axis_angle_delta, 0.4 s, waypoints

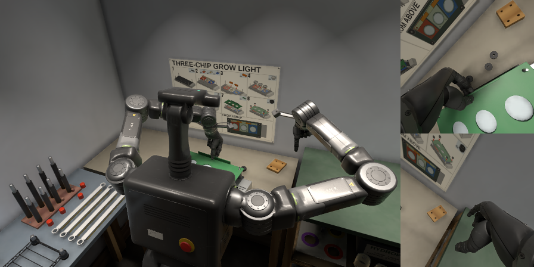R 539 -280 222, 0 0 -100, 100 1 0, 52, tips 15 0 124, 15 89 126, 6 44 75, -10 40 66, -21 39 60. L 496 80 94, -43 6 -90, -90 10 43, 5, tips 15 -34 125, 24 -53 126, 6 -55 125, -10 -43 56, -22 -42 51. Base. Camera -460 -323 896, 76 37 -54, 39 -92 -7

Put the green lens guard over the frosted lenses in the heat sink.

right position: 0.2 6.3 -4.5; rotation: 0.00 0.01 1.00 7.9; gripper: 2.7; thumb: 0.0 1.9 0.0; index: 0.0 -1.2 0.0; middle: 0.0 0.0 0.0; ring: 0.0 0.0 0.0; little: 0.0 0.0 0.0
left position: 0.0 0.1 0.8; rotation: 0.04 1.00 0.06 0.1; gripper: 1.8; thumb: 0.0 0.8 0.0; index: 0.0 -1.0 0.0; middle: 0.0 -0.8 0.0; ring: 0.0 0.0 0.3; little: 0.0 0.1 0.1
base: 0.0 0.0 0.0
